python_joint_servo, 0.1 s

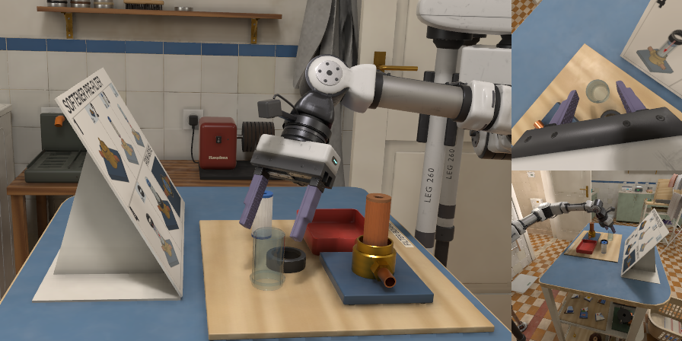R joints -21 103 85 83 -73 -77 122, 901 -223 94, 57 -7 -82, -11 -99 1, 70. Torso joints 511. Base. Camera 1633 107 371, -87 -43 -24, -45 89 3
arm.servo_j([-0.372, 1.799, 1.476, 1.443, -1.277, -1.342, 2.129])
arm.gripper.move(0.070)
torso.move(0.511)
base.move(0.000, 0.000, 0.000)

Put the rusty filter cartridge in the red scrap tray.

arm.servo_j([-0.439, 1.858, 1.406, 1.509, -1.353, -1.402, 2.148])
